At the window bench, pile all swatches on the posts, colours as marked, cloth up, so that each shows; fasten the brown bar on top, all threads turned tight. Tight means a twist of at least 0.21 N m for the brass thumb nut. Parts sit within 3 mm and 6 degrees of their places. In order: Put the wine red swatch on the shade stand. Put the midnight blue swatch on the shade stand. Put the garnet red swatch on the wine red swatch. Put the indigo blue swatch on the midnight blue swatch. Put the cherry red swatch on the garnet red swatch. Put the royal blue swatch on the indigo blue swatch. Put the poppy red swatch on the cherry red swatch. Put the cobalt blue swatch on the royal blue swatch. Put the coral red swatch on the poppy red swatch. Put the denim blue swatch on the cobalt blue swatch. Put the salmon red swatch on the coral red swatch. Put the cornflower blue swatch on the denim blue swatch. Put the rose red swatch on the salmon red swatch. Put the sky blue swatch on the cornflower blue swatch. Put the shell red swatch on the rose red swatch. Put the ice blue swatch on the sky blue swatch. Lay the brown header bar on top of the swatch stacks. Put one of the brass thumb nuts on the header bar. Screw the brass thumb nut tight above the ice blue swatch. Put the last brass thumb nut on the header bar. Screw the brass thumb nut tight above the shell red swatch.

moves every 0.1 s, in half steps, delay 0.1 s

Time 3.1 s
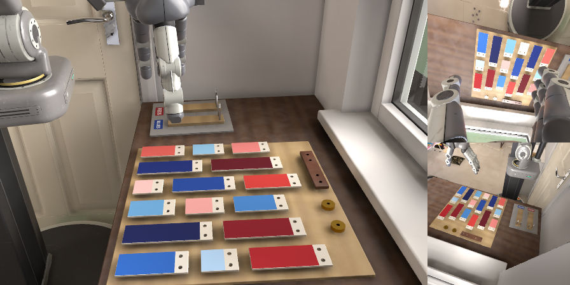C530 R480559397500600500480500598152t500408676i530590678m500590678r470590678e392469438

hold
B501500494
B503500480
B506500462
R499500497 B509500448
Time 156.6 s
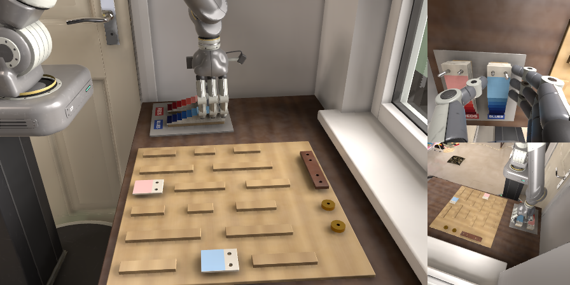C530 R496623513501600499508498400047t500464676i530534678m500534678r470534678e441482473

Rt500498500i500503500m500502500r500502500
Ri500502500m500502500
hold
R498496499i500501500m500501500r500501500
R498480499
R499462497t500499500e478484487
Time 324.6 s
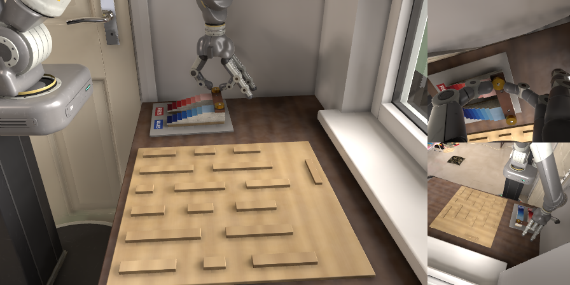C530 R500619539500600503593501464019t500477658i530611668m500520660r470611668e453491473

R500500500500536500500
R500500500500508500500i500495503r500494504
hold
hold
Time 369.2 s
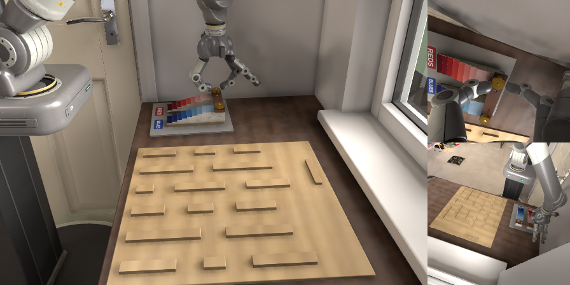C530 R500620538500600502594499533024t500475658i530625657m500522660r470625657e457495468

R500500500500502500500t500504500m500494500
Rt500503498i500499501m500493497r500498501
R500502500500502500500t500508494i500493506m500484491r500494505
Rt500514491m500476485r500493506
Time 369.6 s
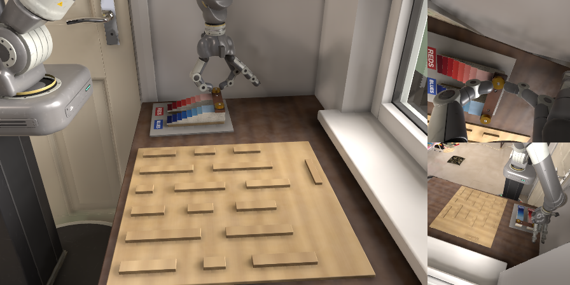C530 R500619538500600502595499532020t500477659i530624657m500520661r470623658e457495468

R500500500500528500500t500515491i500492506m500475484r500492506
R500500500501564503500t500516491i500492506m500474484r500492506
R500500500501584503500i500492506r500492506
R499500497499590502500i500492505r500492505e486486520
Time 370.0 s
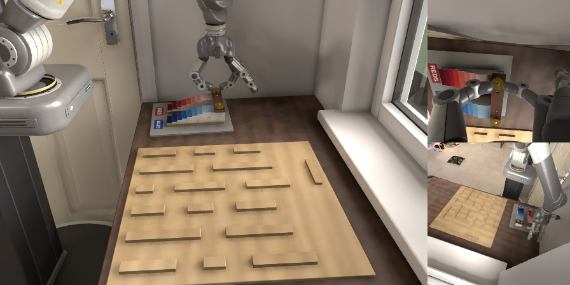C530 R500620539499600503600501501019t500477659i530614665m500519661r470614665e456493470

R498500499499592502500i500492505r500492505
R500500500499592502500i500492505r500492505
R500500500499564502500i500492505r500492505
R498500499500528500500t500517490i500492504r500492504
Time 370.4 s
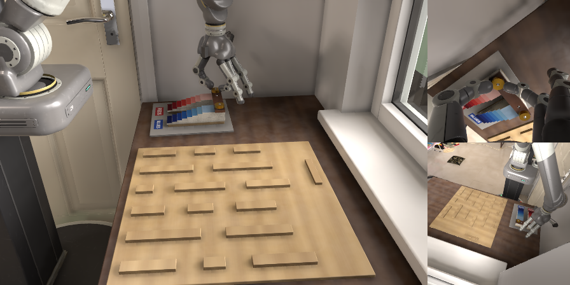C530 R500620538500600502583502444019t500477659i530605671m500519661r470605671e452490475

hold
Ri500496502r500495502
Rt500515491i500497501m500477486
Rt500507497i500499500m500489495r500499500
Rt500499500i500502499m500500501r500502499
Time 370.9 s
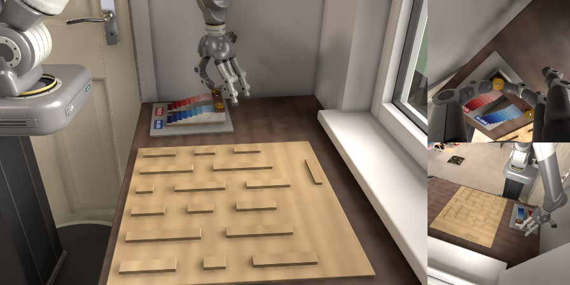C530 R500620538500600503576502435019t500477659i530596676m500519661r470596675e452490476

Rt500498500m500502500
Rt500497500m500504500
R500500500t500496500m500504500
Rt500498500i500507496m500503500r500508496
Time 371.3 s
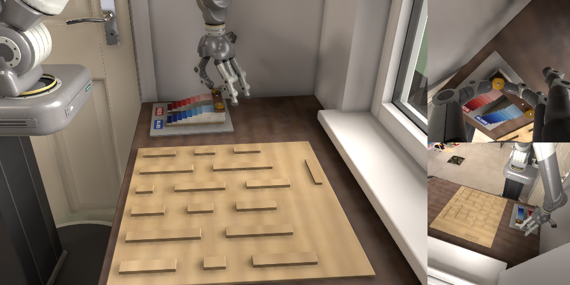C530 R500620538500600502576502435021t500476659i530598675m500520661r470597675e451490476

Rt500500499i500516491m500501499r500517490
Ri500519488r500520488
Ri500516489r500516489
Ri500511491r500510492
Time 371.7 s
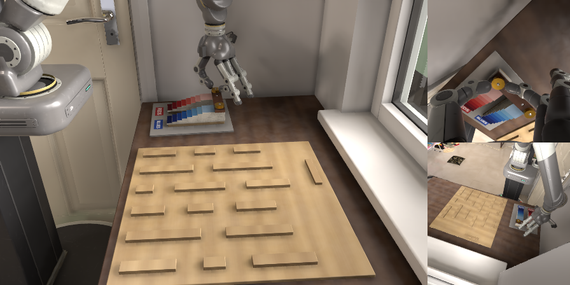C530 R500620538500600502576502435026t500474658i530613667m500523660r470613666e451490476

Rt500501500r500505496
Ri500503497
Ri500503497r500504496
hold
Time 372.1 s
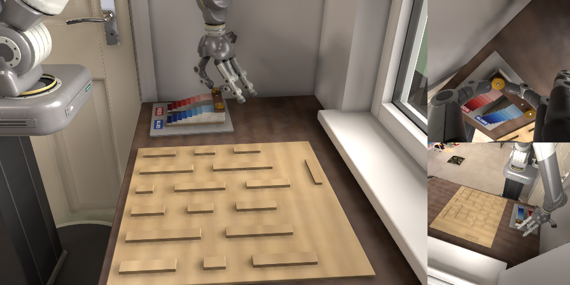C530 R500620538500600502576502435025t500474658i530620661m500523660r470623659e451490476

hold
R500476500t500494500i500503497m500506500
R498448499t500492500m500509500
R496420494498500499500i500503497e463470484
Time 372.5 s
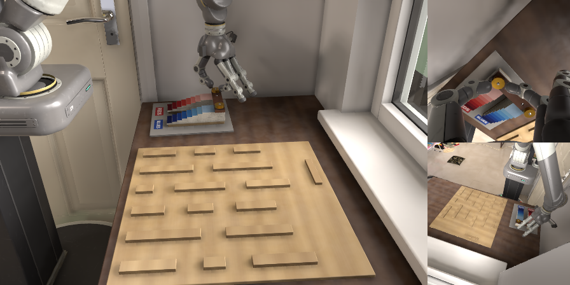C530 R500618538500600502576502435027t500474658i530619662m500524660r470624657e450489475

R494406486i500503497m500504500
R478414462497500501500i500503497
R462434441
R461460438497500501500t500499500
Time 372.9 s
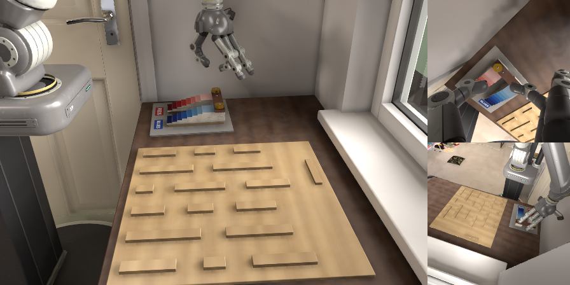C530 R498599534501600501576500435041t500467658i530616664m500532660r470624657e439480471

R470478449
R482492473i500506495
hold
hold
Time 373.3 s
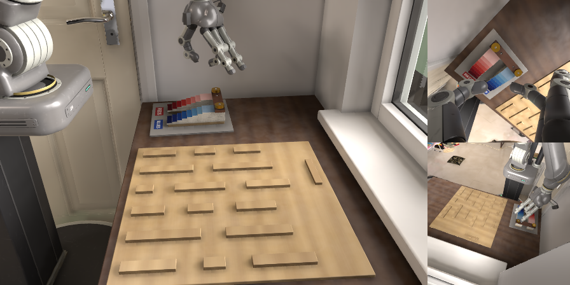C530 R491593524501600501576500435042t500466658i530616664m500532660r470624657e426474468

Ri500505496
R501500498i500505496
Ri500505496
Ri500504496
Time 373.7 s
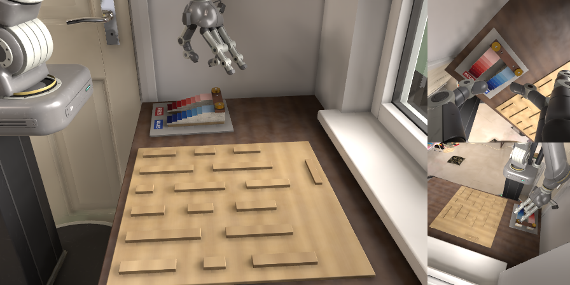C530 R491593524500600500576500435042t500466658i530621660m500532660r470624657e427474468

hold
Ri500503497
hold
Ri500505496
hold
Ri500502498
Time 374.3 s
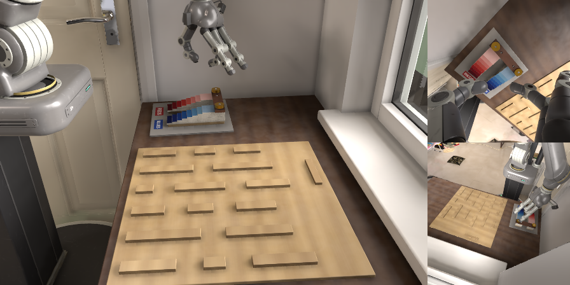C530 R491593524500600500576500435042t500466658i530623659m500532660r470624657e427474468

hold
hold
hold
hold
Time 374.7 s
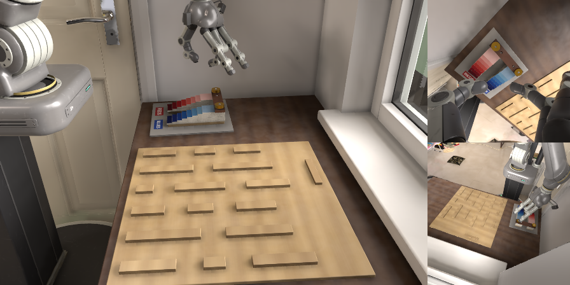C530 R491593524500600500576500435042t500466658i530625657m500532660r470624657e427474468

done
